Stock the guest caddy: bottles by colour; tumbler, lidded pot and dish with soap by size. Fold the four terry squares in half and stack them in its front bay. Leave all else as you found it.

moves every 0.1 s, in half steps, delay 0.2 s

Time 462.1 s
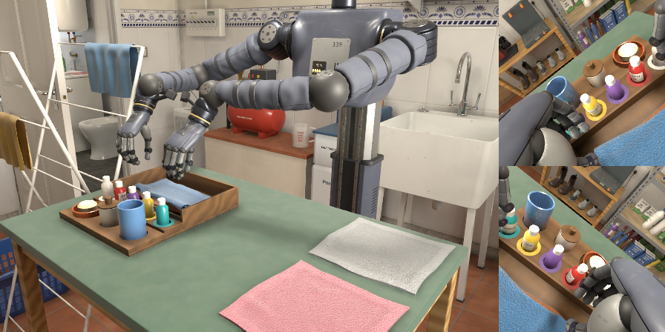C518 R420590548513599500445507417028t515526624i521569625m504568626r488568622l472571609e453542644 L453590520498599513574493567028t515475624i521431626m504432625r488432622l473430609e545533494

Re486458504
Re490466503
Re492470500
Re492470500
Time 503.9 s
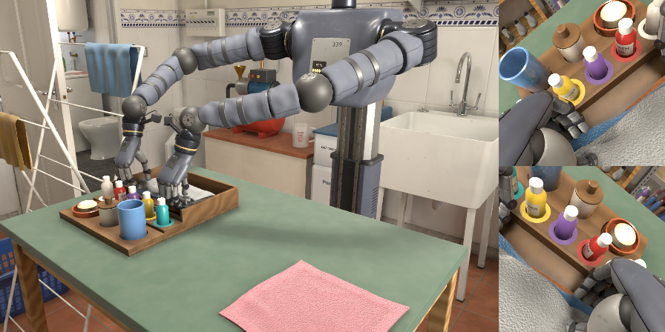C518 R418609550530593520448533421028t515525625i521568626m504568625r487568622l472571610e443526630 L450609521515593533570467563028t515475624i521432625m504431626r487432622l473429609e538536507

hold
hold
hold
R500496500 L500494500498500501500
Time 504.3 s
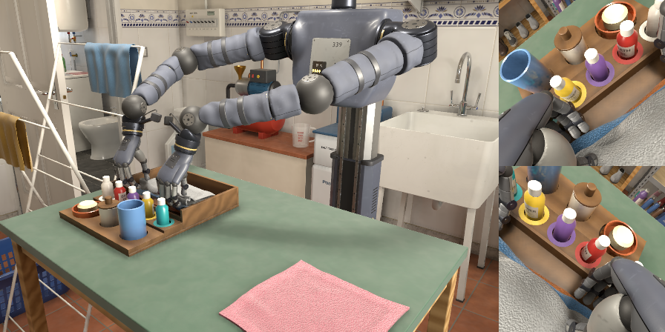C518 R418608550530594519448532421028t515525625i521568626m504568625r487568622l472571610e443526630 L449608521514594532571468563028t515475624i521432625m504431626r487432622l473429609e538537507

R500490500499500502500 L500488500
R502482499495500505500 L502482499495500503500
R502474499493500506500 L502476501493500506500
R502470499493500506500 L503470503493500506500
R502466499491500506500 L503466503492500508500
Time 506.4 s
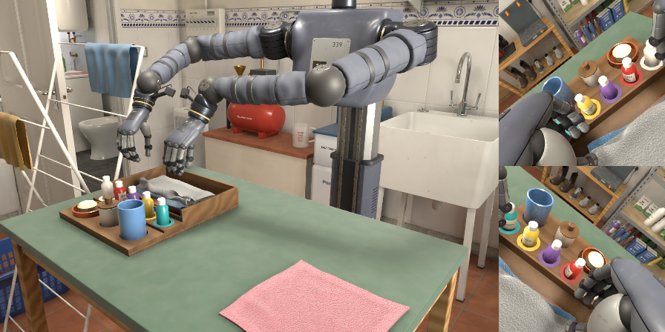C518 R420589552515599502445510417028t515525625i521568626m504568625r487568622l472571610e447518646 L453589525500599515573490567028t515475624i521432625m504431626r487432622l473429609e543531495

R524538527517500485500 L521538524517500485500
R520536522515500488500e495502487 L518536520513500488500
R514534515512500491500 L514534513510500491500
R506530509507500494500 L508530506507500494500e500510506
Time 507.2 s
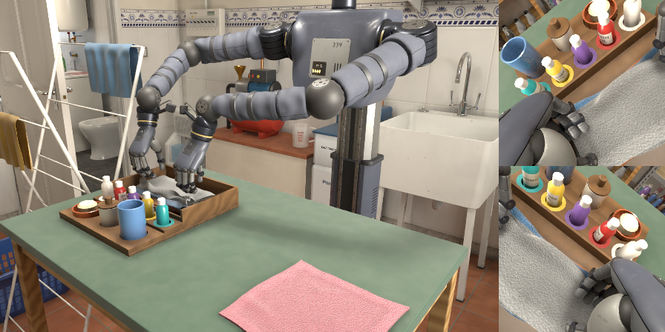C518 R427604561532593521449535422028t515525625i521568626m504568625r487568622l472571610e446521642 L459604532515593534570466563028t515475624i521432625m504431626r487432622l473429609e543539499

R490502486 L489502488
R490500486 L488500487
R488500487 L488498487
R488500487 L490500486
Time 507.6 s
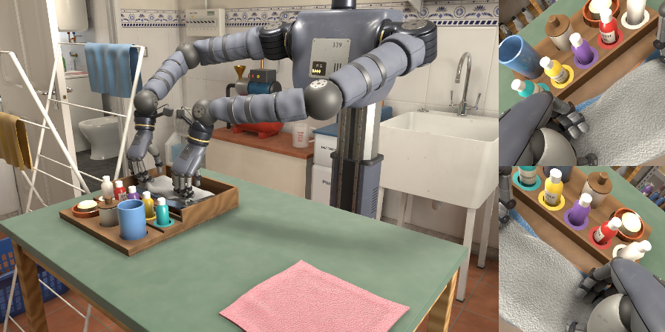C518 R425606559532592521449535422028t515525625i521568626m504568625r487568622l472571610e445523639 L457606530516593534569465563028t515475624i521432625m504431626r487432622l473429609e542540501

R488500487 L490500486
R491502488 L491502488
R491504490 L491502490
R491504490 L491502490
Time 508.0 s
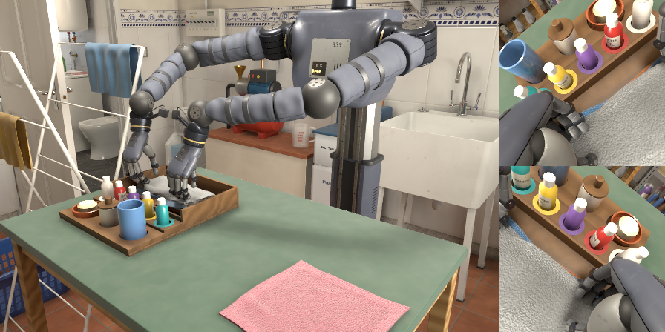C518 R423606556532592521449535422028t515525625i521568626m504568625r487568622l472571610e444524636 L455606527516593534569465563028t515475624i521432625m504431626r487432622l473429609e541539502

R491502490 L491502490
R494502491 L494502491
R497502495 L497502495
hold
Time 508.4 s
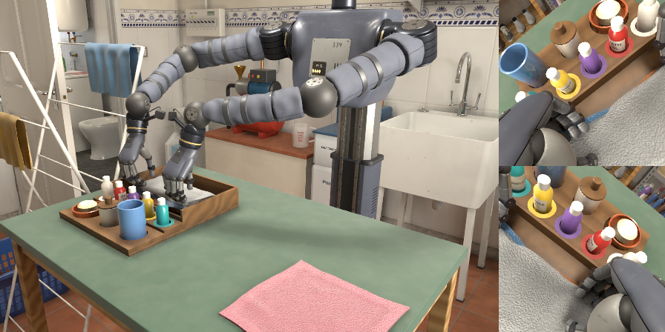C518 R421607554532592521449535422028t515525625i521568626m504568625r487568622l472571610e443525633 L453606525516593534569465563028t515475624i521432625m504431626r487432622l473429609e540539504

hold
R500494500 L501496502
R500490500499500502500 L500490500499500502500
R500482500495500503500 L500482500495500505500
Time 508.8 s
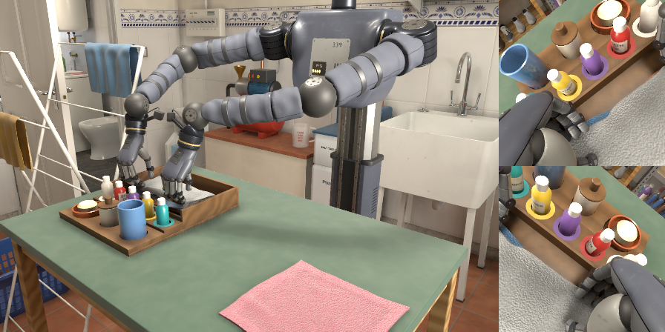C518 R420607553532593521449535422028t515525625i521568626m504568625r487568622l472571610e443525632 L452606524516593534569465563028t515475624i521432625m504431626r487432622l473429609e540539505

R502474499493500506500 L502476501493500506500
R502468501494500508500 L504472501491500506500
R503466503492500508500 L505468503491500506500e505482480
R505460505488500509500 L506462509488500509500e509478477
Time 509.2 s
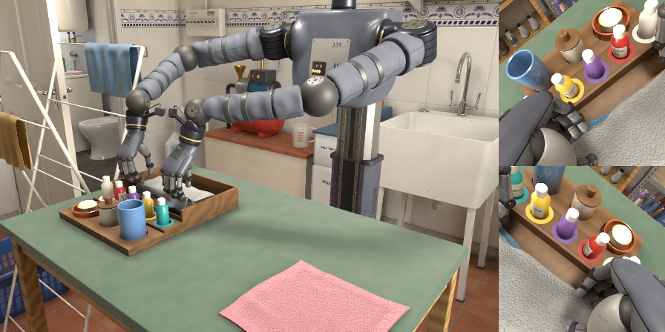C518 R420604553529594518448531421028t515525625i521568626m504568625r487568622l472571610e444524635 L452603524513594531570469564028t515475624i521432625m504431626r487432622l473429609e541538502

R508454508485500512500 L511456512485500512500e508476475
R509448510483500515500 L514450515485500514500
R509450512485500512500 L515452517485500514500
R508462508488500509500 L512462513488500511500
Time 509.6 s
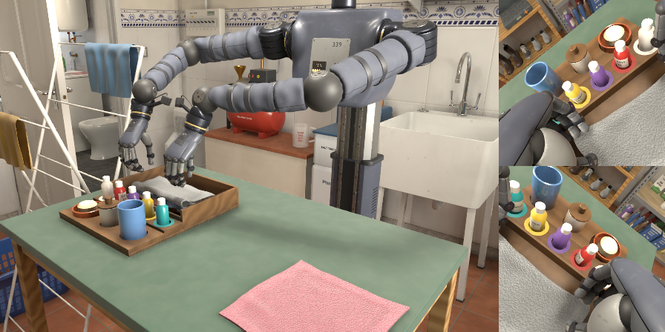C518 R421595554521597510446520418028t515525625i521568626m504568625r487568622l472571610e446519642 L453595525506597522572480566028t515475624i521432625m504431626r487432622l473429609e542533497

R505476505491500506500 L506476507491500506500e503498495
R502488501 L501490502
hold
L500500500
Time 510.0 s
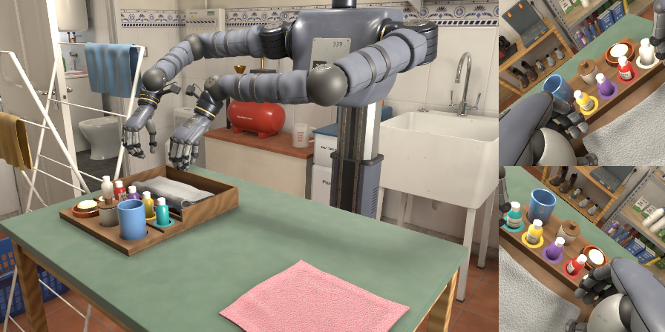C518 R422586555513599500445507417028t515525625i521568626m504568625r487568622l472571610e449516650 L456586528497599513573493568028t515475624i521432625m504431626r487432622l473429609e543530494

hold
hold
hold
R508496492499500502500t500493500i500508500m500508500r500508500l500508500 L510496489t500509500i500492500m500492500r500491500l500492500
R520492480t500486500i500514500m500514500r500514500l501513500 L519490478499500502500t500514500i500486500m500486500r500486500l500487500
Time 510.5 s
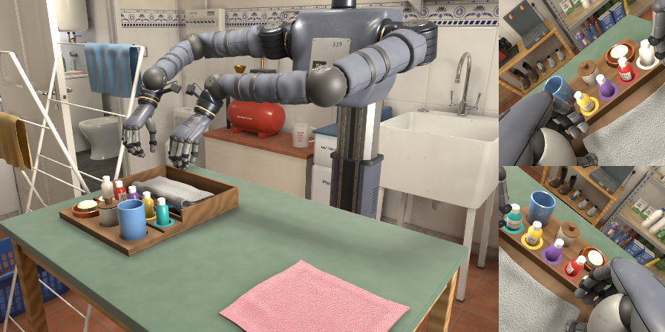C518 R422586555514599500445507417028t515525625i521568626m504568625r487568622l472571610e449516651 L455586528498599513574493567028t515475624i521432625m504431626r487432622l473429609e543531494

R534484464498502501500m500513500r500512500 L536482464499498502500r500488500l500488500
R545476451496504501500r500507500l500507499 L549478448499496502500r500493499l500493500
R553474443497504503500r500503500 L555474440497496505500
R555474442497504503500 L557474440497496505500r500499500e553482443
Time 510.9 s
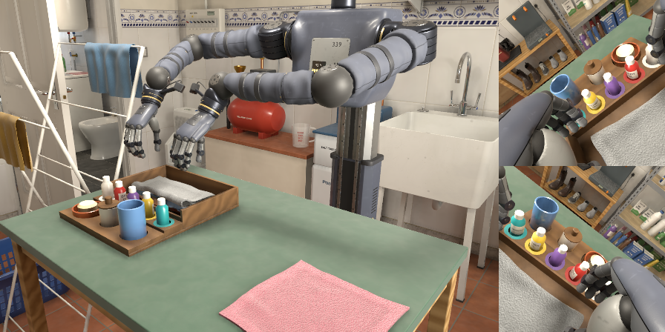C518 R426584551513599498444506417051t515514625i521580626m504580625r487580622l473583610e448516649 L460584524497599512573494568051t515486624i521420625m503419626r487420622l473418609e547530489

R553472443496504501500 L557474442
R553474443496502501500e482504455 L555474442499498502500
R555478440496502501500 L556476438497496503500
R556478436497504503500 L557478434
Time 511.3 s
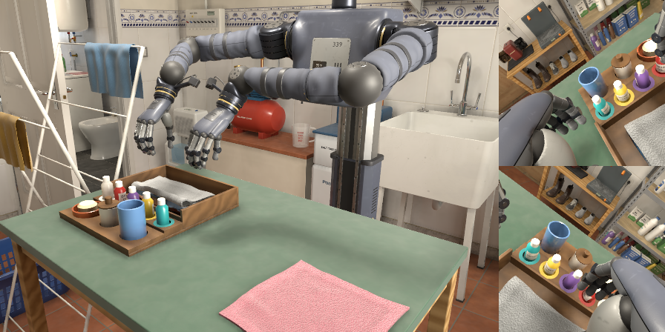C518 R438578538511599495441502419056t515511625i521582626m504582625r487583622l472585609e445519641 L472578510493599510571498570056t515489624i521418625m503417626r487417622l472415609e560527476

R556482430 L556482428498498501500e574482458
R557484423498502501500 L556484421499496502500e575480464
R558484421498502501500 L556484419e584484466
R558484421498502501500 L556486421500498500500e582486473
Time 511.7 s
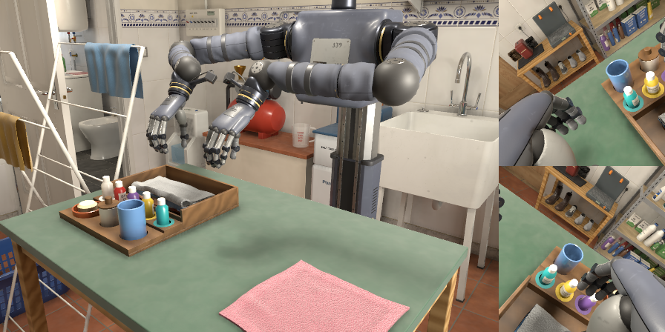C518 R450574524509599493440500420056t515511625i521582626m504582625r487583622l472585609e441521626 L484573496491599508570501572056t515489624i521418625m503417626r487417622l473415609e575524466

R557486423498502501500 L557484423500498500500e579488479
R557484423498504501500 L556482421499498502500e584484482
R559484425498504501500 L556486421499496502500
R558484423496502501500 L556486421
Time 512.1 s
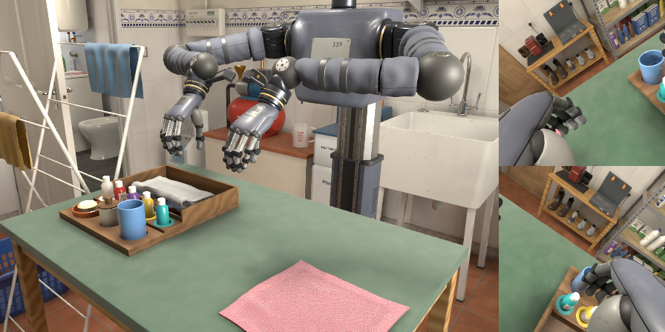C518 R461571509509599491439499421056t515511625i521582626m504582625r487583622l472585609e441524605 L495570480490599507568502573056t515489624i521418625m503417626r487417622l473415609e594521460

R556486421496502501500 L556484421500498500500
R557486423e534494408 L556484421499498502500
R557484423498502501500e539490411 L556484421499496502500
R555484424498502501500e542490417 L554486422
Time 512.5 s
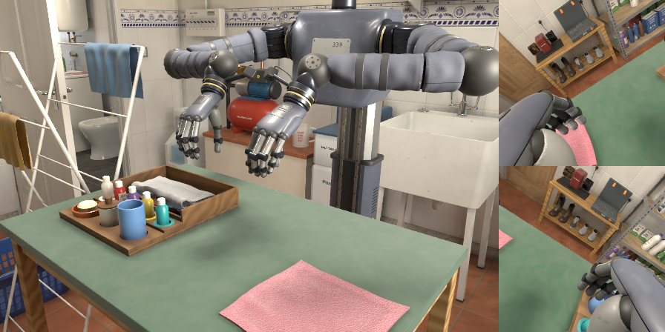C518 R476567489508599489437497423056t515511625i521582626m504582625r487583622l472585609e446525584 L509566460488599506567503574056t515489624i521418625m503417626r487417622l473415609e611518458

R553488426498502501500 L551486425
R549488427 L547488426
R545490428 L543488427
R543490427 L542490429e529490507
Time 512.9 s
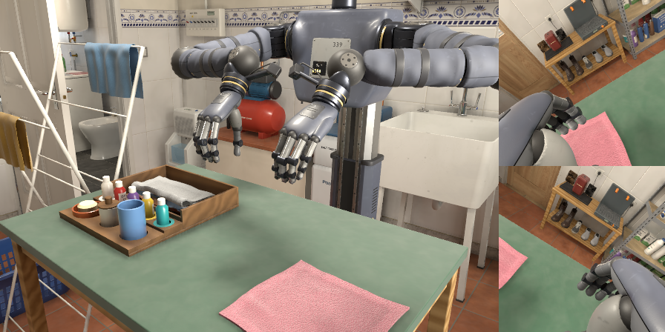C518 R488564472508599488435496424056t515511625i521582626m504582625r487583622l472585609e456523565 L522563443487599506565504576056t515489624i521418625m503417626r487417622l473415609e625516460

R543490427 L540490430e524488506
R543492429e563482442 L541490427e522492505
R543492429e566468444 L541492427e516494506
R543490429e575470445 L540492430
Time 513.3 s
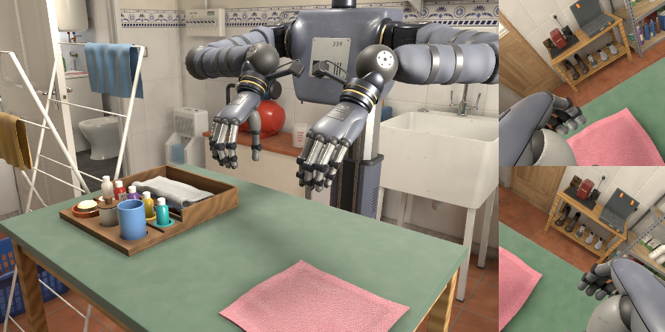C518 R498562456508599488435496424056t515511625i521582626m504582625r487583622l472585609e469521550 L531561427487599506565504576056t515489624i521418625m503417626r487417622l473415609e632514461

R542490431e582482450 L538490432
R539492436e584486458 L537490437
R529494451 L529494451
R519496468 L517496469
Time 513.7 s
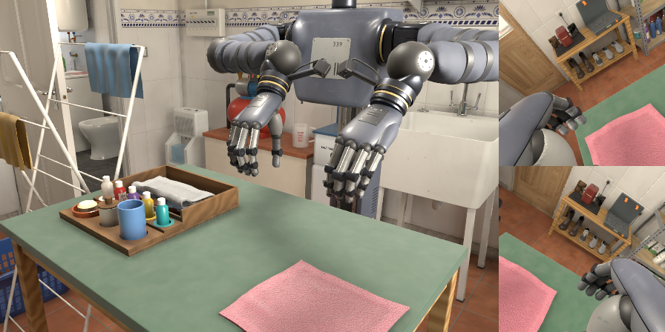C518 R507560442508599489435496424056t515511625i521582626m504582625r487583622l472585609e486516539 L539559413487599506565504575056t515489624i521418625m503417626r487417622l473415609e635513462

R507498486 L507496486
hold
hold
hold
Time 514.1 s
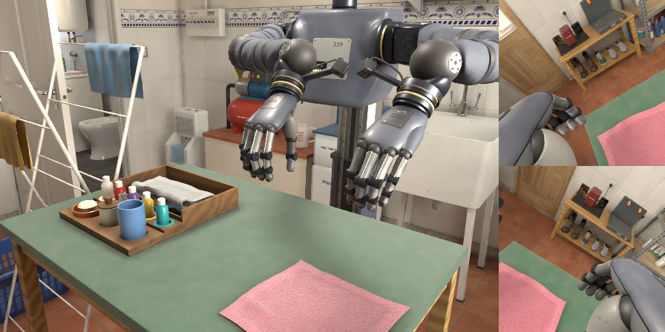C518 R513559432508599488435496424056t515511625i521582626m504582625r487583622l472585609e498514534 L545558403487599506565504575056t515489624i521418625m503417626r487417622l473415609e635513462

hold
R502506499e500506500 L500506500e500506500
R500516500e500516500 L500516500e500516500
R498526501e500526500 L499526502e500528500
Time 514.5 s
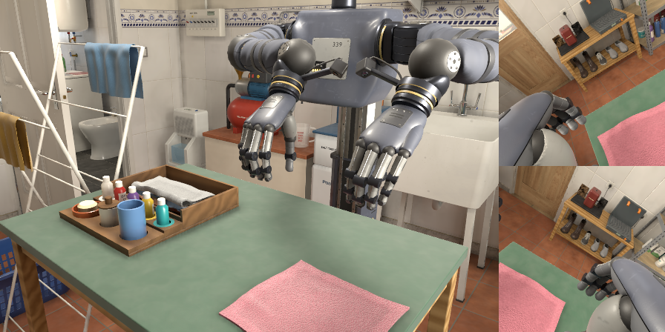C518 R512559432508599488435496424056t515511625i521582626m504582625r487583622l472585609e497514534 L544558403487599505565504576056t515489624i521418625m503417626r487417622l473415609e635513462

R498536501e500534500 L498536501e500534500
R500546500e500544500 L500546500e500540500
R500550500e500548500 L500550500e500546500
R500546500e500546500 L500548500e500546500
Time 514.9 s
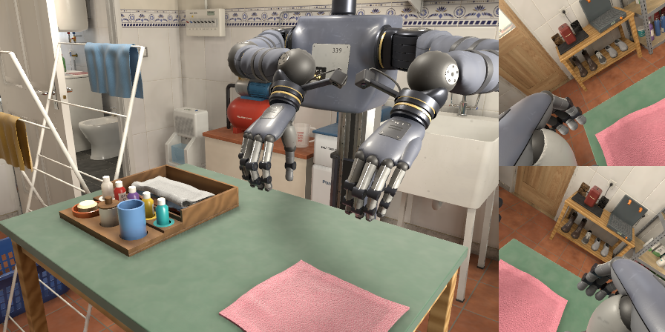C518 R512564432508599488435496424056t515511625i521582626m504582625r487583622l472585609e497520534 L544563403487599505565505576056t515489624i521418625m503417626r487417622l473415609e635518462

R501544502e500544500 L500544500e500544500
R501536502e500538500 L501536502e500538500
R501536502e500536500 L499536502e500536500
R498532501e500534500 L499532502e500534500
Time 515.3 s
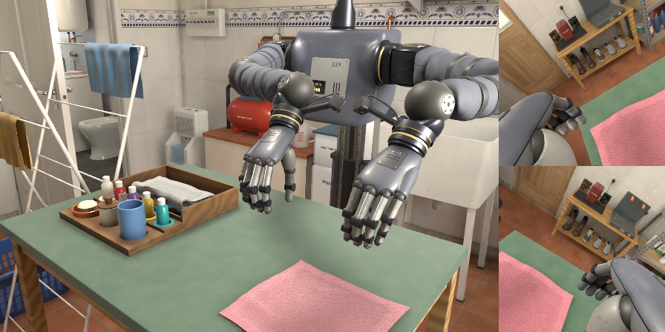C518 R513576432508599488435496424056t515511625i521582626m504582625r487583622l472585609e497530534 L545575403487599506565504576056t515489624i521418625m503417626r487417622l473415609e635528462

R500532500e500534500 L500532500e500534500
R500536500e500536500 L500536500e500538500
R500538500e500538500 L500538500e500538500
R500540500e500542500 L500540500e500542500
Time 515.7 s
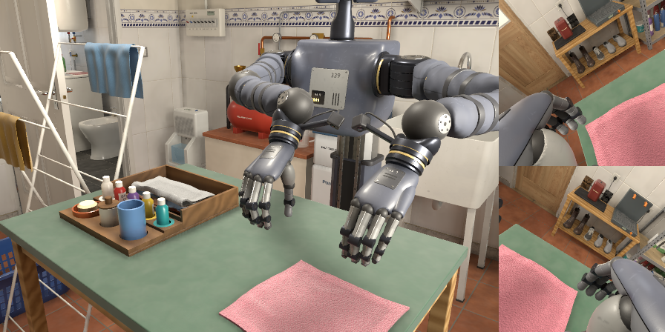C518 R512583432508599488435496424056t515511625i521582626m504582625r487583622l472585609e497538534 L544582403487599505565505576056t515489624i521418625m503417626r487417622l473415609e635536462

R501544502e500544500 L500542500e500544500
R501538502e500538500 L500538500e500538500
R498532501e500532500 L501532502e500530500
R498526501e500528500 L501526502e502528499
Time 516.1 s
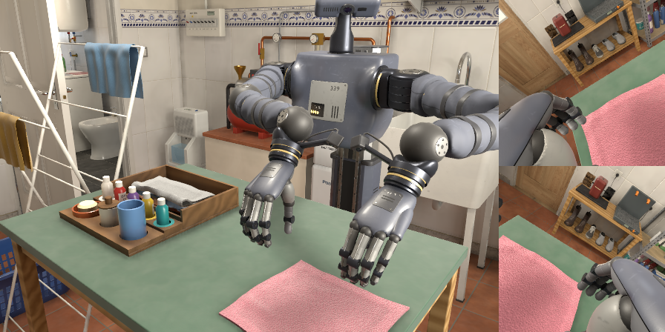C518 R513593432508599488435496424056t515511625i521582626m504582625r487583622l472585609e497547534 L544592403487599505565504576056t515489624i521418625m503417626r487417622l473415609e635546462

R500530500e500532500 L500530500e500532500
R500538500e500538500 L498536501e500538500
R500538500e500540500 L498538501e500542500
R500530500e500534500 L500530500e500538500
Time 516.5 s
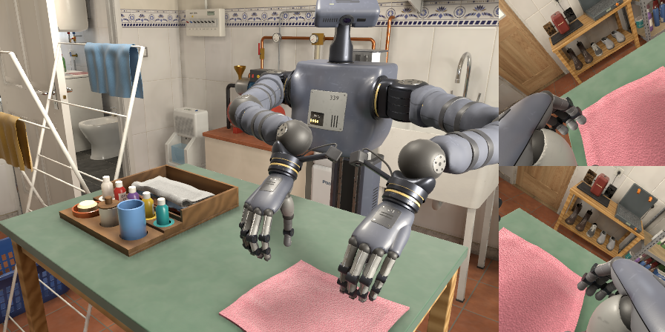C518 R512600432508599488435496424056t515511625i521582626m504582625r487583622l472585609e497554534 L545599403487599505565505576056t515489624i521418625m503417626r487417622l473415609e635553462

R501518502e500524500 L501520502e502526499
R501506502
hold
hold
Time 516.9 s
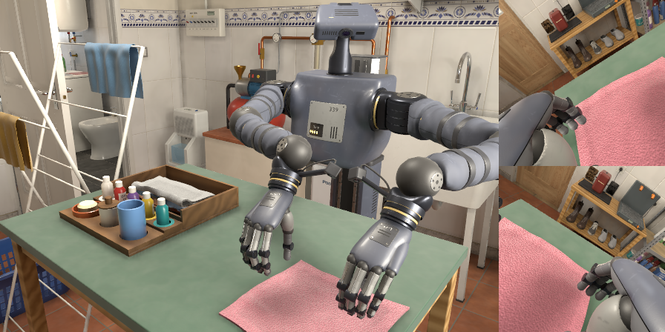C518 R512606432508599488435496424056t515511625i521582626m504582625r487583622l472585609e497562534 L544606403487599506565504576056t515489624i521418625m503417626r487417622l473415609e635560462

L500502500
hold
R500502500
R500508500 L500508500
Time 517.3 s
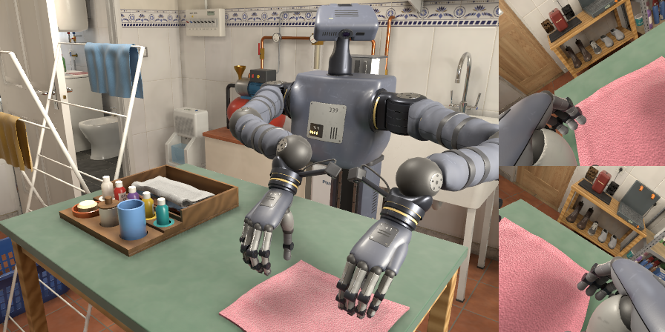C518 R512606432508599488435496424056t515511625i521582626m504582625r487583622l472585609e497562534 L544606403487599505565505576056t515489624i521418625m503417626r487417622l473415609e635560462

R501514502 L500516500
R500526500 L498530499
R500538500 L497540497
R502540499 L497542497
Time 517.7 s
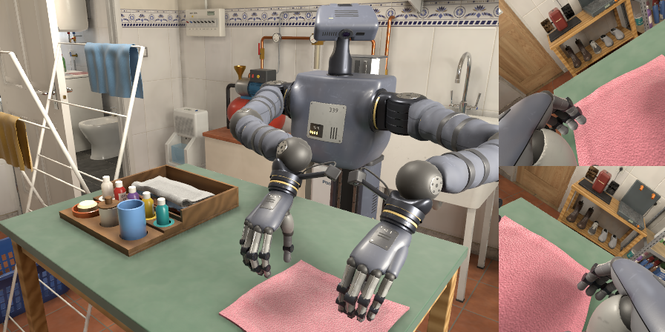C518 R513608432508599488435496424056t515511625i521582626m504582625r487583622l472585609e497563534 L545607403487599506565504576056t515489624i521418625m503417626r487417622l473415609e635561462

R500534500 L499536498
R500524500 L500526500
R501518502 L500520500
R501516502 L500516500
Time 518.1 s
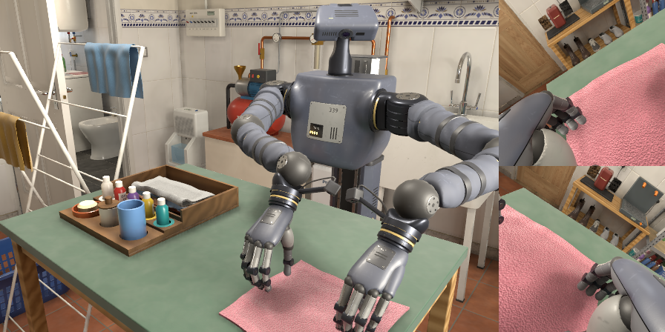C518 R513616432508599488435496424056t515511625i521582626m504582625r487583622l472585609e498567534 L544616402487599506565504576056t515489624i521418625m503417626r487417622l473415609e633564462

R500516500 L500514500
R500512500 L500512500
R500508500 L500508500
Lm501500500
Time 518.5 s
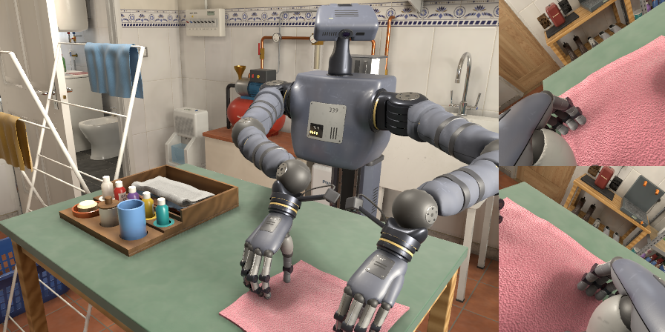C518 R513620432508599488435496424057t515511625i521582626m504582625r487583622l472585609e499569534 L544620402487599505565504576056t515489624i521418625m503417626r487417622l473415609e633565462

hold
Rt500501500
Lm500501500
Rt500504500i500497500m500497501r500497500l500495500 L498508501t500497500i500503500m500504500r500503500l500503500
Rt500512500i500489500m500488500r500488500l500487500 Lt500488500i500512500m500512500r500512500l500511500
Ri500488500l500487500 Lm500512500r500512500l500512500
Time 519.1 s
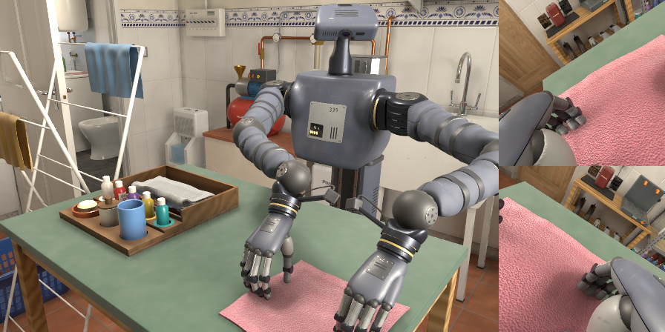C518 R513620432508599488435496424056t515511625i521582626m504583625r487583622l472585609e499569534 L544620402487599505565505576056t515489624i521418625m504417625r487417622l473415609e633566462

Rt500501500i500493500m500491500r500493500l500496500 Lt500496500i500507500m500508500r500506500l500505500
Rt501515498i500494499m500496499r500495500l501497500 Lt501485498i500505499m500503499r500504500l500504500
Rt502530493i500488497m500493498r500496500l501498500 Lt503470493i500512497m500506498r500503500l500503500
Rt504542486i500482494m500490496 Lt504458487i500518495m500510497l500504500
